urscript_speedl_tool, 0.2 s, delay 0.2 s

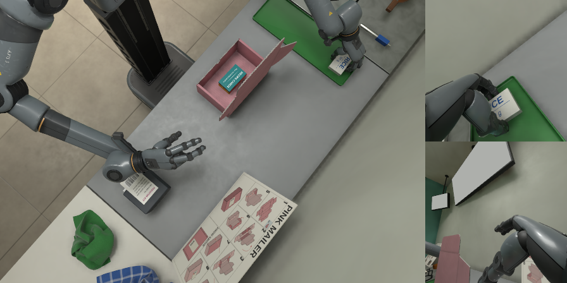R -67 747 106, 77 33 54, 58 -73 -37, 96, tips 17 -13 122, 29 102 125, 6 107 125, -13 40 67. L 521 991 452, 0 100 0, -80 1 61, 53, tips 17 -9 124, 26 -78 125, 6 -79 124, -13 -40 63. Base. Camera 1011, 1 99 13, 100 -1 0

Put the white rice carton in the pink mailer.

speedl(in_tool([0.000, 0.000, 0.000, 0.00, 0.00, 0.00]), a=5) # right
rq_move(0) # right
set_thumb([0.000, 0.000, 0.000]) # right
set_index([0.000, 0.000, 0.000]) # right
set_middle([0.000, 0.000, 0.000]) # right
set_ring([0.000, 0.000, 0.000]) # right
speedl(in_tool([0.005, 0.014, -0.043, 0.00, 0.00, 0.00]), a=5) # left
rq_move(153) # left
set_thumb([0.001, -0.006, -0.004]) # left
set_index([0.000, 0.000, 0.000]) # left
set_middle([0.000, 0.006, -0.002]) # left
set_ring([0.000, -0.003, -0.008]) # left
set_base([0.000, 0.000, 0.00])
